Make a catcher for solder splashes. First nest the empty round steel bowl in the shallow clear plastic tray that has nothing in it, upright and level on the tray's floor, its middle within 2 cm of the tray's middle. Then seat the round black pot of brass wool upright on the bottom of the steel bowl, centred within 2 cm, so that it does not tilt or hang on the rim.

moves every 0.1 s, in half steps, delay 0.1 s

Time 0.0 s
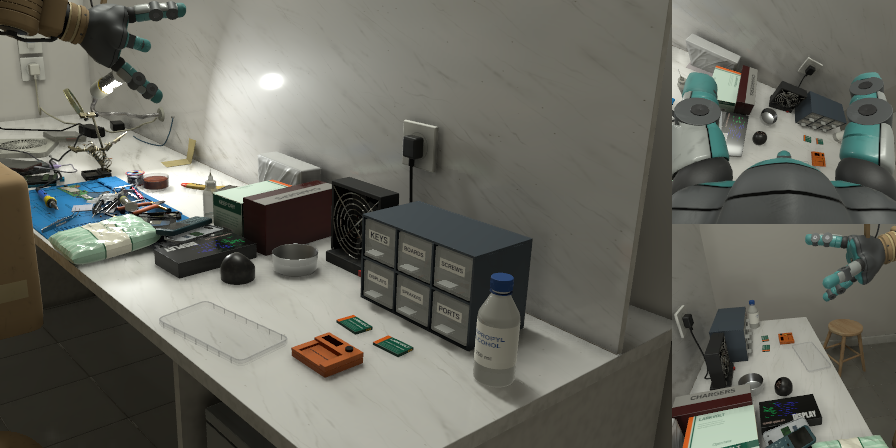C518 R427530567581533548550501414133t500420620i570540620m430540620e313447576

hold
R509512501499500503500t500504500i497498500m503498500
R522532500498500505500t500507500i494496500m506496500
R539554500497498510500t500510500i492495500m508495500
R551572499497498514500t500511499i491495499m509495499
R558582501494498517500t500511499i491495499m509495499
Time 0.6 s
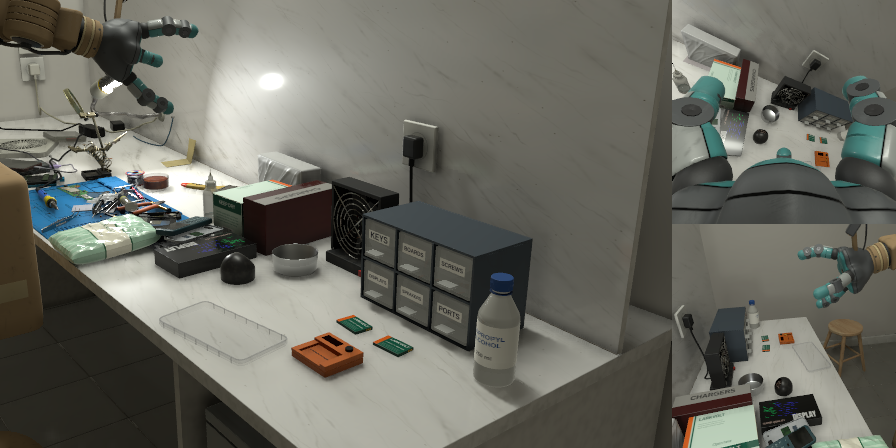C518 R433538568579537548551502414123t500428620i562536620m438536620e323447571

R561588502494498517500t500511499i491495499m509495499
R561588502495498519500t500511500i491495500m509495500
R560588500495496519500t500511500i490494500m510494500
R560588500494496517500t500511500i490494500m510494500
R561588502494498517500t500512500i490494500m510494500
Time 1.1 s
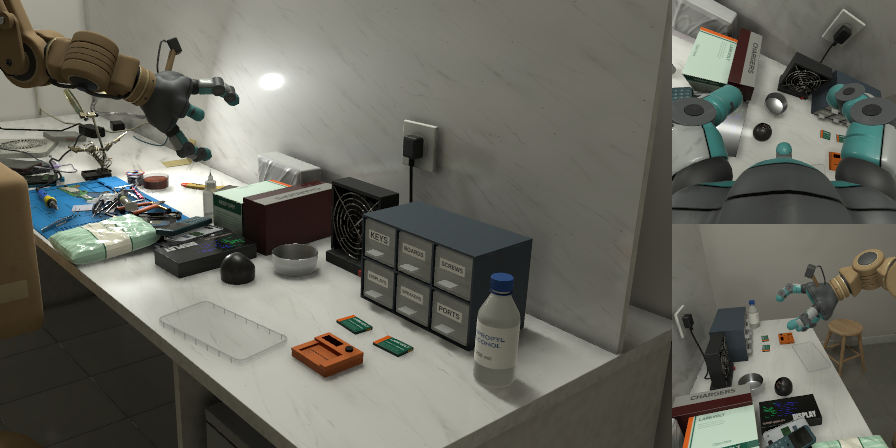C518 R449561568572551548552507415091t500445619i549528620m451528620e354455561

R563588501494498517500t500512500i490494500m510494500
R563588501494498517500t500512500i490494500m510494500
R564586498494498517500t500512500i490494500m510494500
R565584500496498517500t500511500i489494500m511494500
R567582501495498515500t500511500i489494500m511494500
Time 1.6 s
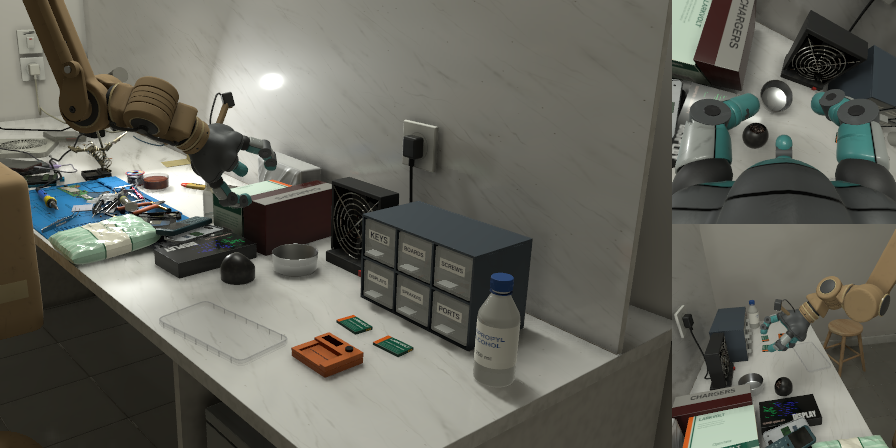C518 R466585568562563546553510416059t500462619i535520620m465520620e377470557

R569582501494498513500t500512500i489494500m511494500
R567578501496498512500t500511500i489494500m511494500
R565570502497500510500t500505500i495497500m505497500
R554556500497500508500t500504500i494497499m506497499
R539540500498500505500t500503499i496498498m504498498
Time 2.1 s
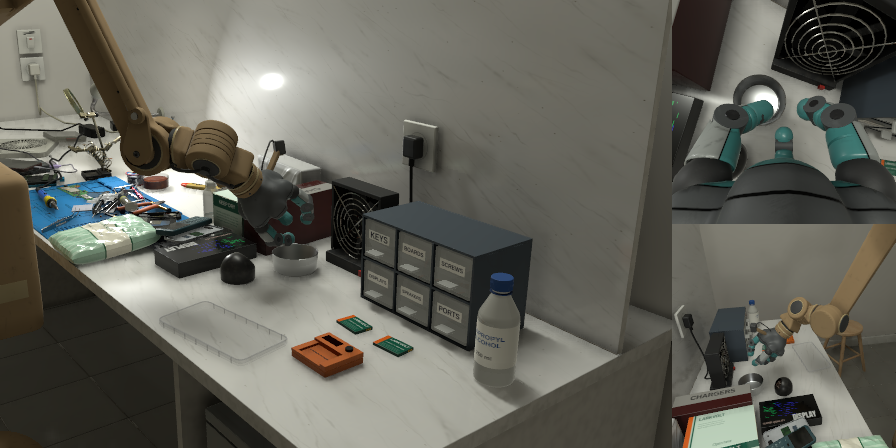C518 R485607568554572545552514416030t500476620i523513620m477513620e396493557

R522520500499500503500t500506497i492495495m508495495
Rt500501499i499499499m501499499
R500500500t500502499i496498498m504498498
Rt500504498i495497497m505497497
Rt500506497i493496496m507496496
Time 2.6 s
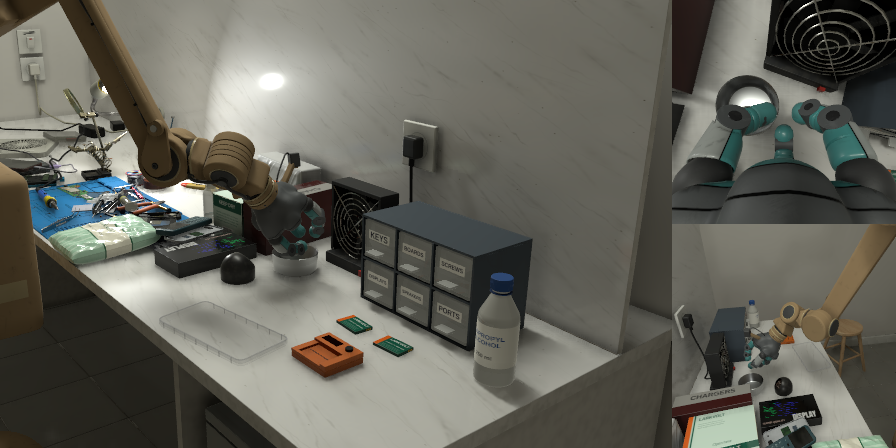C518 R488610568553572545552514416017t500481618i517510617m483510617e397496557

Rt500504498
Rt500496502i505503503m495503503
Rt500493504i506504505m494504505
hold
hold
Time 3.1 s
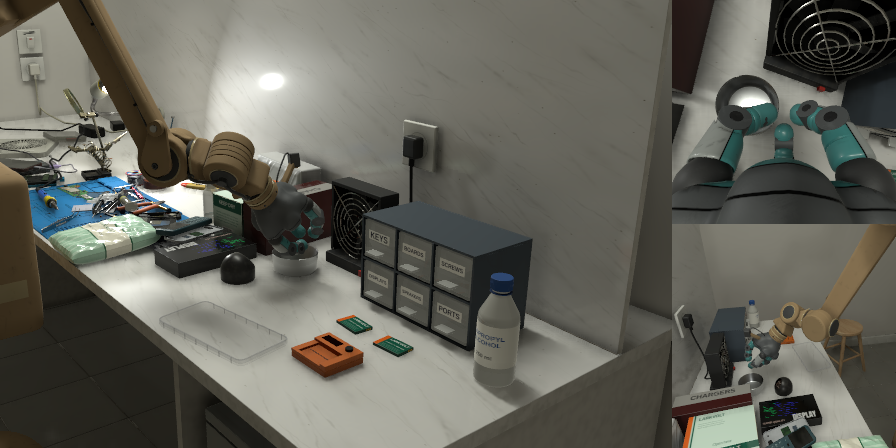C518 R488610568553572545552514416021t500479619i518510619m482510619e397496557

R500502500
R500516500
R501530502
R501542502
R501544502
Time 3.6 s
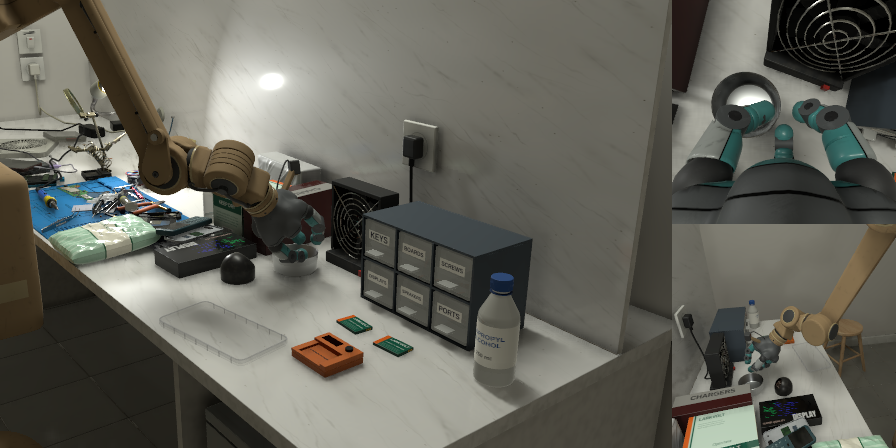C518 R488614568553572545552514416023t500478620i519511619m481511620e399498557

R500538500
R500528500
R500516500
hold
hold
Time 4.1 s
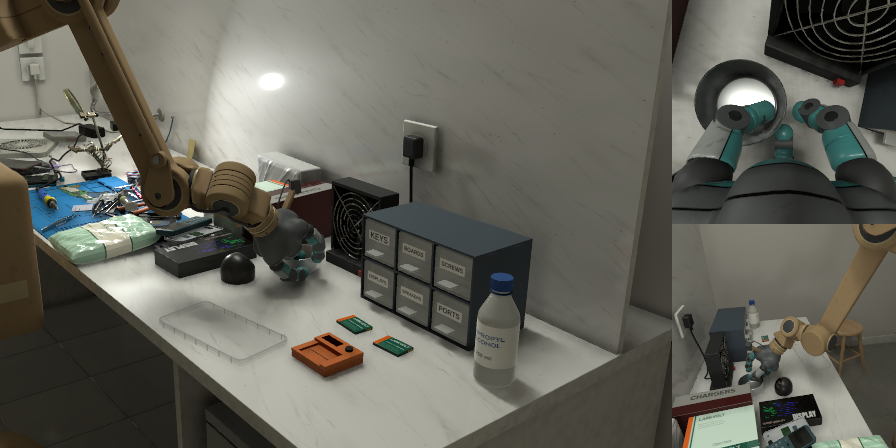C518 R488622568553572545552514416023t500478620i519511620m481511620e402506556

R500498500
hold
hold
Rt500504500i497498503m503498503
Rt500505500i495497503m505497503
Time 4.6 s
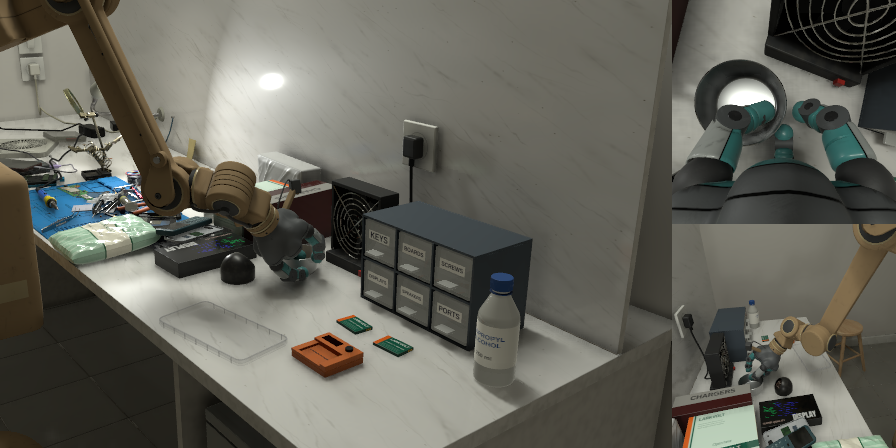C518 R488622568553572545552514416023t500478620i519511621m481511621e402506556

Rt500506500i494496501m506496501
Rt500506499i494496498m506496498
Rt500506500i495497498m505497498
Rt500506500
Rt500505499i498499499m502499499
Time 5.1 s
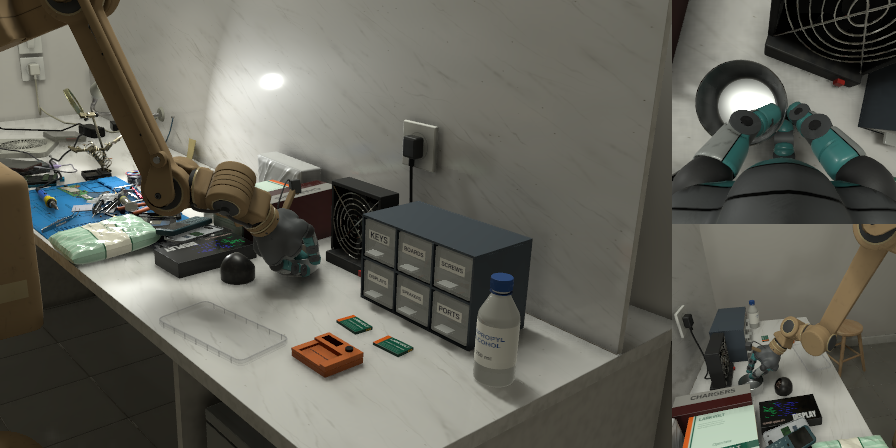C518 R488622569553572545552514416008t500486621i513507622m487508622e402506556

Rt500501499m498501501
Ri502501501
Rt500510494i490494494m511494493
Rt500519487i479488483m523487481
Rt500523482i473484471m529483470
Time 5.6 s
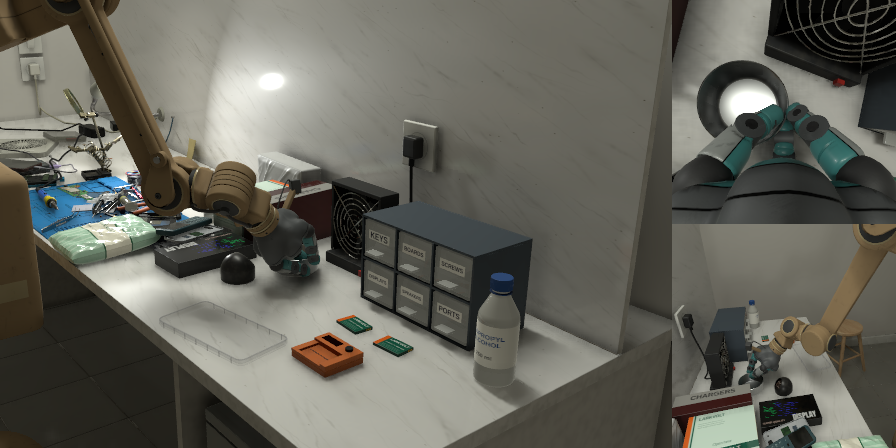C518 R488622568553572545552514416004t500489619i511506621m488507621e402506556

R500488500t500522482i475485473m525485473
R500466500t500522481m523487476
R497444493i478487476m521488477
R489424478500504500500
R479428457501510502500
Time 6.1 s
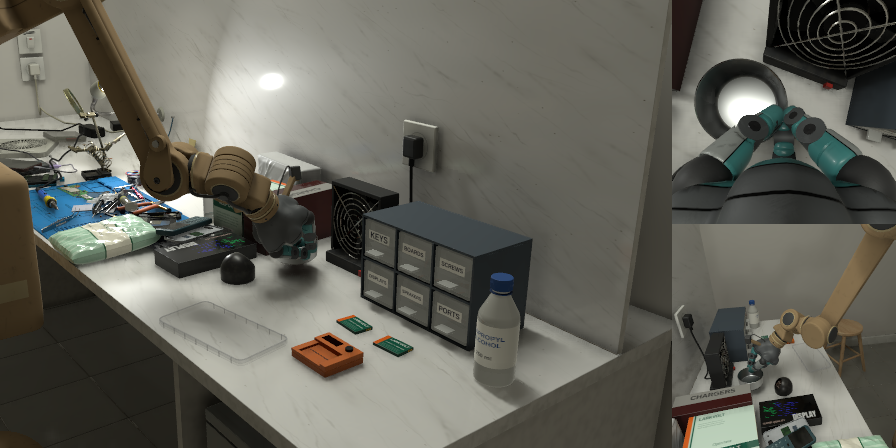C518 R488611566553573544551514415000t500489620i508505619m492504619e398497556

R470448435501516502500
R463472418501520502500
R460488410499522503500
R459494407499522503500t500523480i479487477m520488479
R457498407498522501500i479486477m520487479
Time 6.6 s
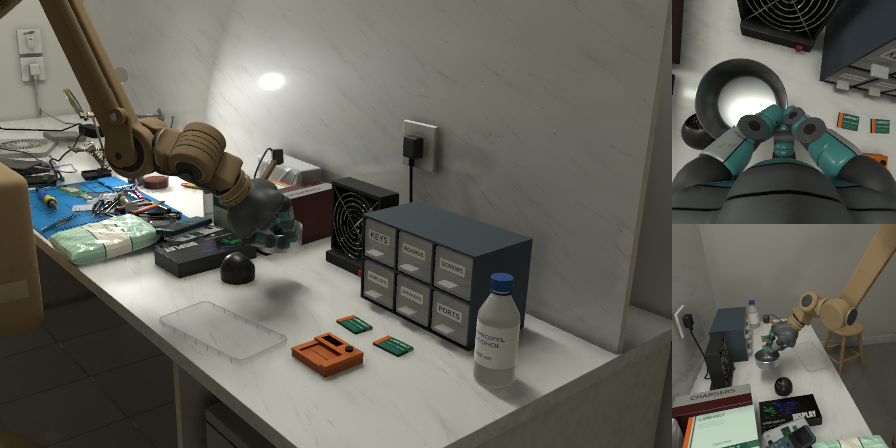C518 R478604546558574534536515408000t500489620i508505619m492504619e390488547

R457498407499522503500i479486477m520487479
R459498407499522503500i479486477
R459498407499522503500i479486477m520487479
R459498407499522503500i479486477m519487479
R458502409499522503500t500524479i480486477m519487479
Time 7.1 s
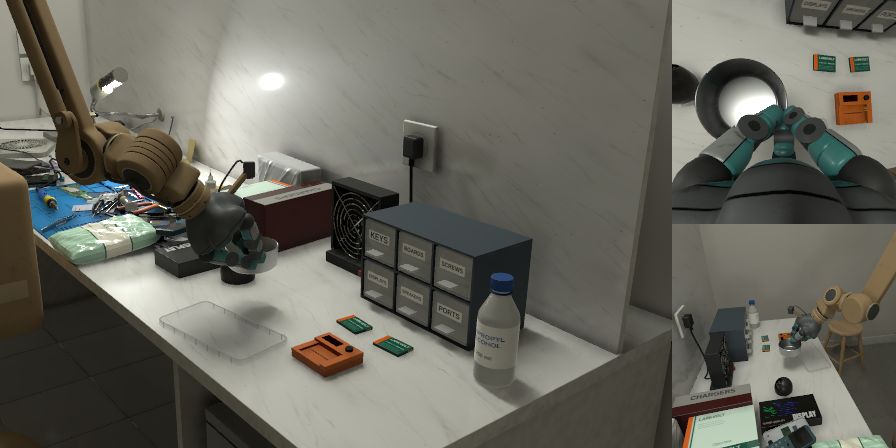C518 R467604521563575522516514402000t500489620i508505619m492504619e383485537

R458508409499520503500i480486477m519487479
R464524420499518503500i480486477m519487479
R472544434498512501500t501524479i480485477m519487479
R480552456498508501500t501524479i480485477m519487479
R488544475t501524479i480485478m519487480
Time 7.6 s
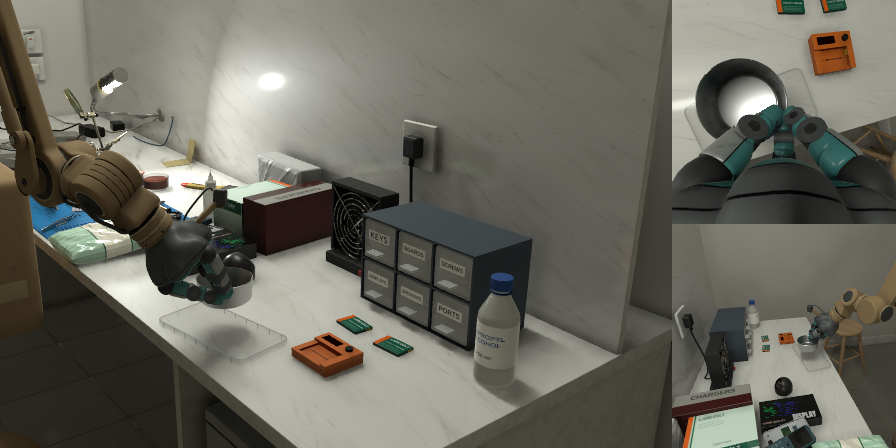C518 R458612502564576512503514401000t500489620i508505619m492504619e381491527

R494526490t501524479i481485478m518487480
R499510496t501524478i480485477m518487479
Rt501524478i481485477m518487479
Rt501524478i481485477m518487480
Rt501524478i481485478m518487480
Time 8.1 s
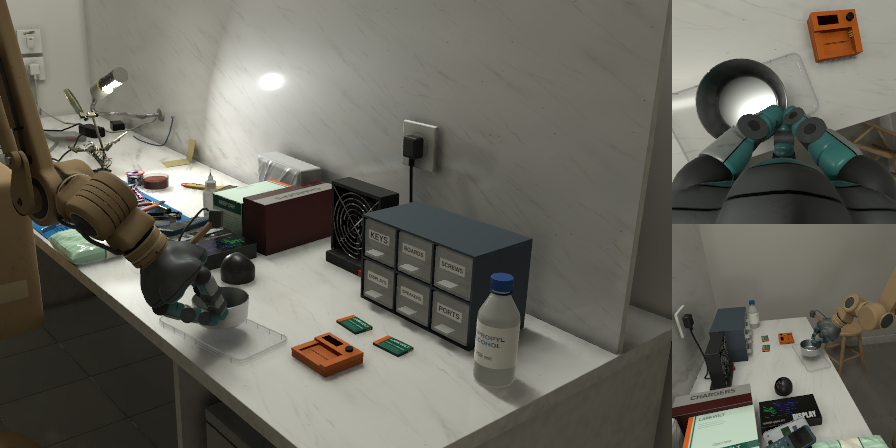C518 R457615500564576512502513401000t500489620i508505619m492504619e382494525

Rt501524478i481485478m518487480
Rt501524478i481485478m518487481
Rt501524478i481485478m517487481
Rt501525478i481485478m517487481
Rt501525478i482485478m517487481
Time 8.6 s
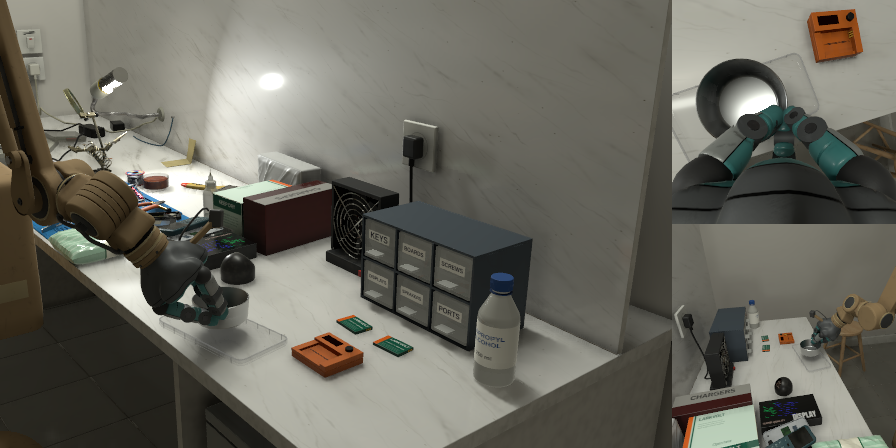C518 R457615500564576512502513401000t500489620i508505619m492505619e382494525

Ri482485478m517487481
R498506501t501525477i482485478m517487481
R498518501t501525478i482484479m517487482
R500524500t501525477i482484479m517487482
R500526500t501525477i482484479m517487482
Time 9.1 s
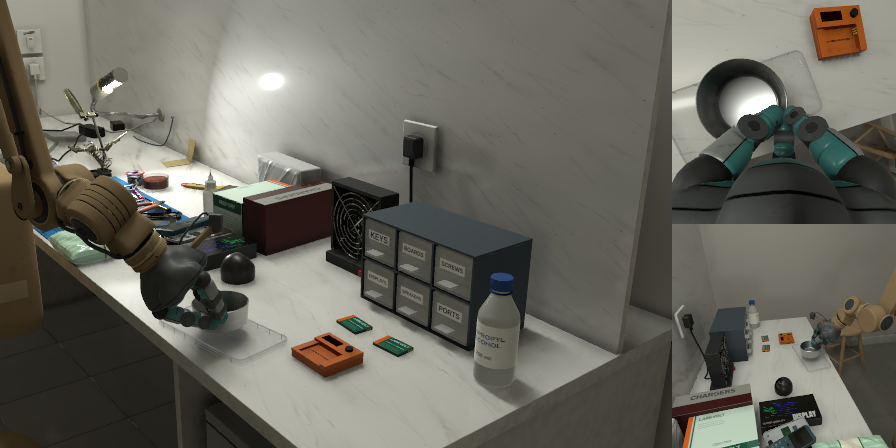C518 R457619501564576512502513401000t500489620i508505619m492505619e383497524

R498518501t501525477i482484479m517486482
R498508501t501525477i482484479m516486482
Rt501525477i482484479m516487482
Rt501525477i482484479m516487483
Rt501525477i482484479m516487483
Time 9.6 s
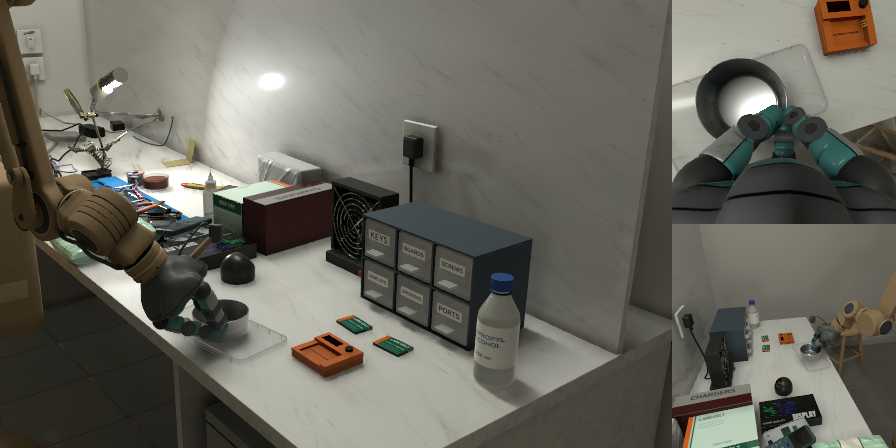C518 R457621501564576512502514401000t500489620i508505619m492504619e384499523

Rt500514490i490492491m509493492
Rt500499500i499500500m501500500
R500498500i501500500m499500500
Rt500500499
R500498500t500501498
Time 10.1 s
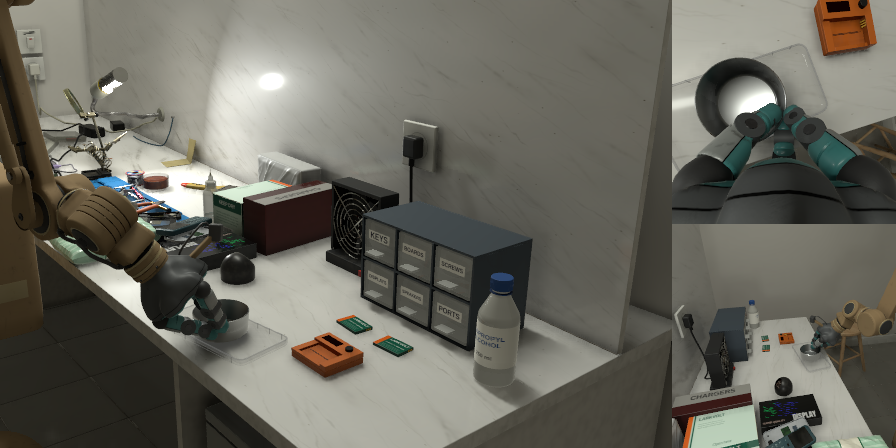C518 R457621501564576512502514401002t500485621i509505619m492505619e384499523

R500496500t500500499i501501501m499501501
R500484500t500497498i504502502m496502502
R500462500501500502500t500492498i507504503m493504503
R500438504499500503500t500488498i509505499m490506499
R500416511496500506500t500486498i513507499m484510499
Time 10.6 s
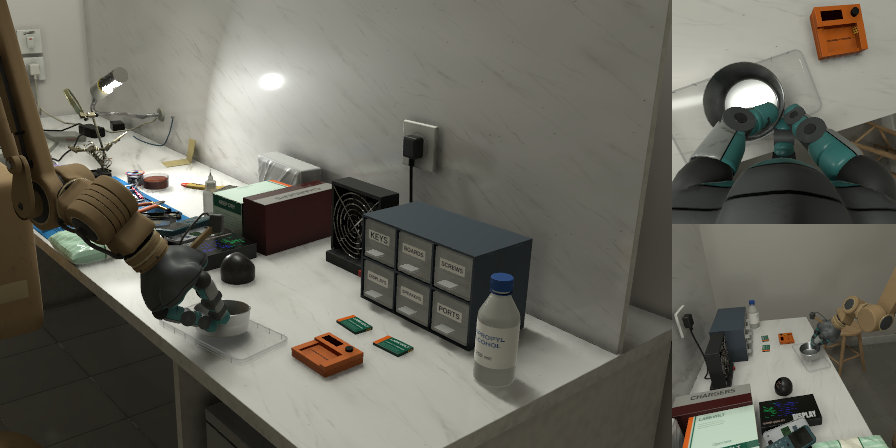C518 R457615501563577512502514401009t500480619i511506621m489506620e383496524

R500418532493502509500t500489501i513508498m484509499
R500438566490504513500t500490501i516509500m484509500
R500464592487504516500t500491502i514508501m487507501
R501484605487502516500t500490500i513508500m488507500
R500496608487502516500t500489500i512507500m489507500
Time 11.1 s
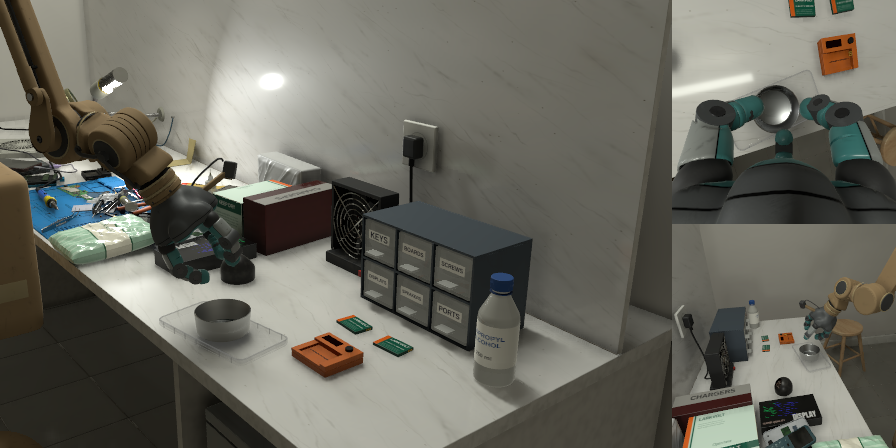C518 R457600519553585503499504400050t500462620i529517620m470517620e378476543

R500500608487504516500t500491500i510506500m491505500
R500500608488504518500t500495500
R500500608488502518500
R500502608488502518500
R498510608488504518500
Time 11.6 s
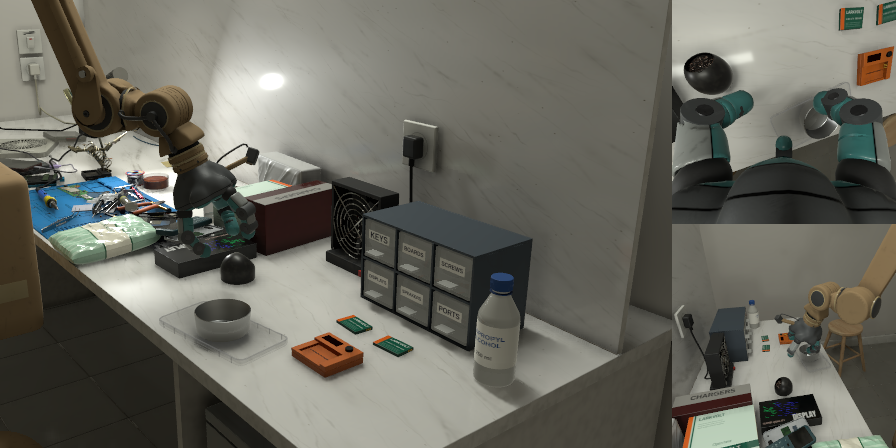C518 R457600544541591492496493400069t500454619i539522620m462522620e380473558

R498524600489504515500
R500540586491502514500
R500544565494500511500
R501538540496500506500
R499524520
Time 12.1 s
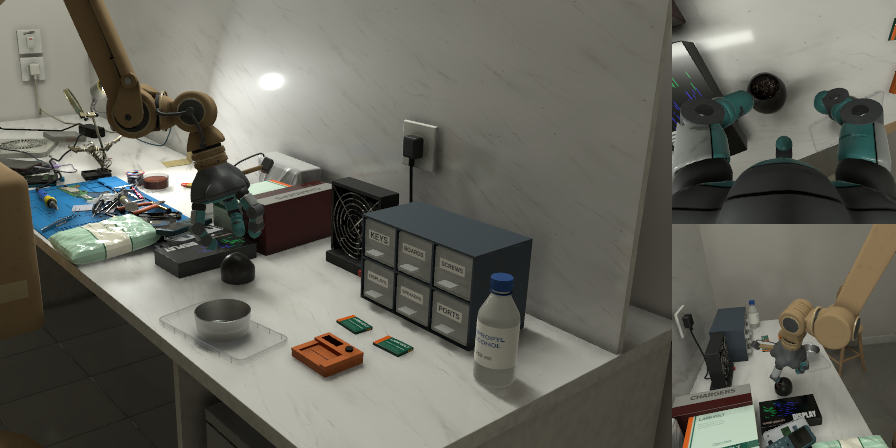C518 R457609567529594483495483401070t500454619i539523620m461522620e388479575

R498512507501500502500
hold
hold
hold
hold
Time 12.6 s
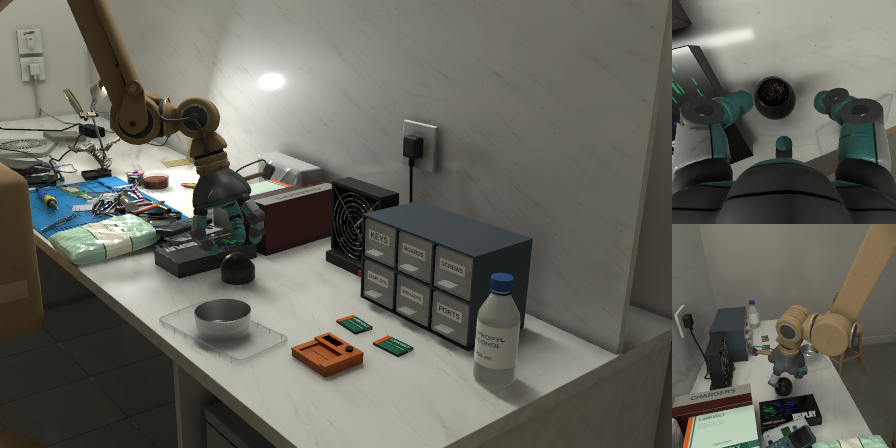C518 R457611568528594483496484401070t500454619i539523620m461522620e389480575

hold
hold
R500514500500502500500
R500528500500506500500
R502538499500506500500
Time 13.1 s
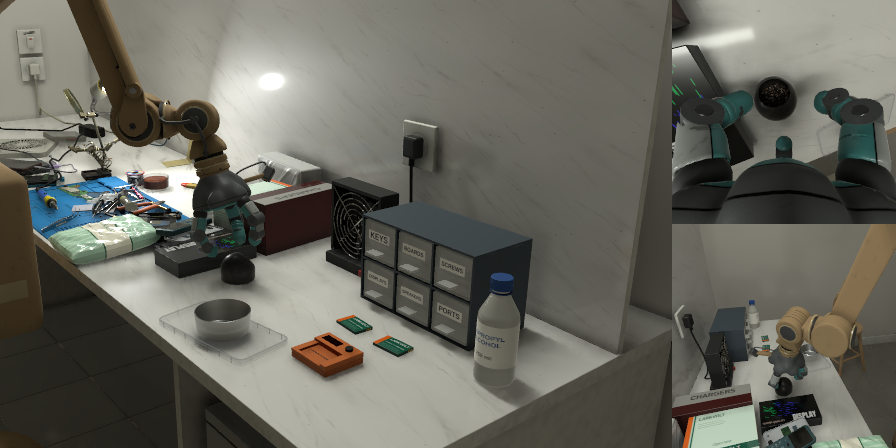C518 R457614568528594483494484402070t500454619i539523620m461522620e391483576

R500538500500506500500
R500532500500506500500
R500524500
R500512500500502500500
R500504500
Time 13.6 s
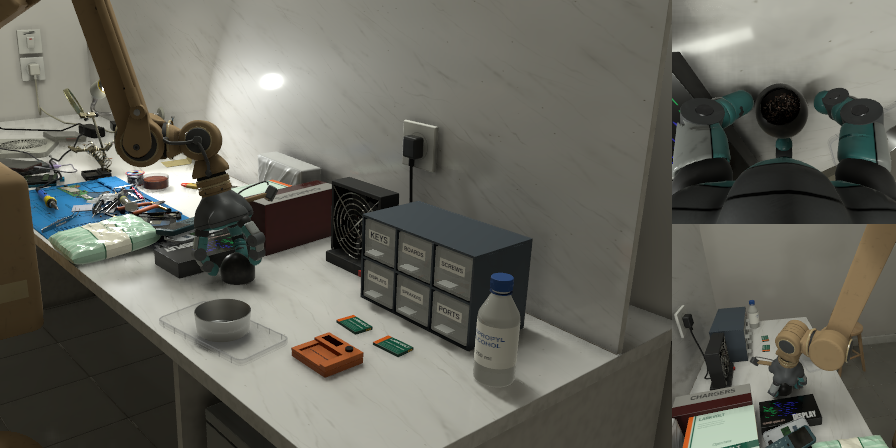C518 R457621568528594481490484402070t500454619i539523620m461522620e395489576

hold
hold
Rt500501500i498499500m502499500
Rt500505500i495497500m505497500
Rt500508500i493496500m508496500
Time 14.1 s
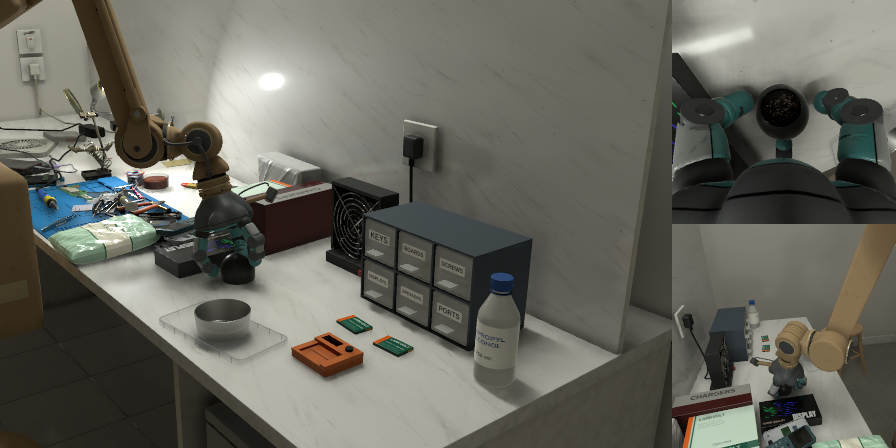C518 R457621568527594481490484402067t500455619i538522620m463522620e395489576

Rt500511500i491495500m509495500
Rt500511500m505497500
Rt500505500m500500499
Rt500503499i495497498m506497498
Rt500510494i484491491m517490491
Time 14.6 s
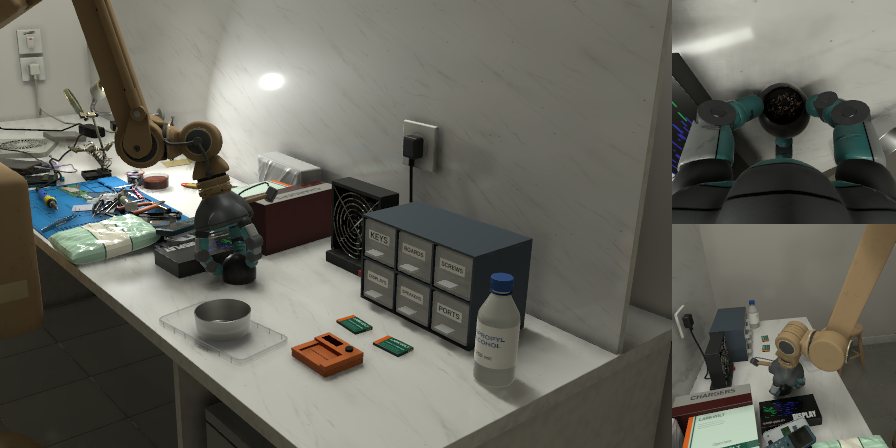C518 R457621568527594481490484402052t500465620i531518620m468519620e395489576

Rt500517490i476487484m525486484
R500496500t500518490i476486483m525486483
R500490500i475486482m525486482
R500472500t500518490m526485481
R499454498i475486481
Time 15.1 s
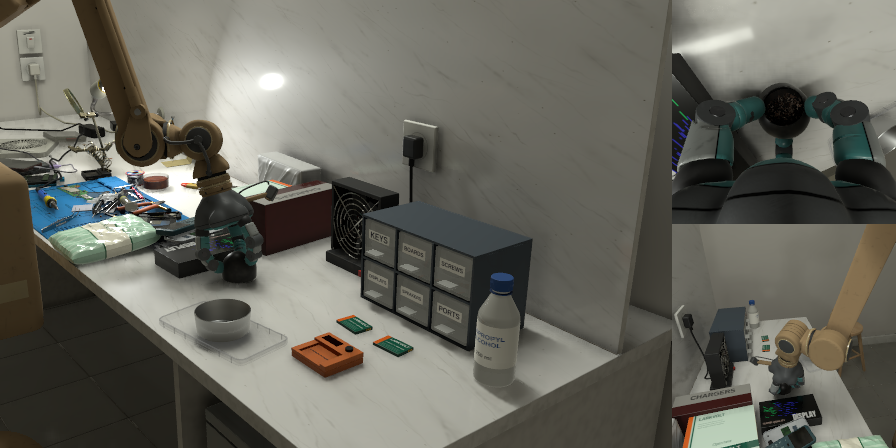C518 R458619568527594481490484402048t500467618i530517619m470517619e394487576

R499434487
R501424470501500502500
R502442439502500506500
R502470413505500507500
R503490400505500507500
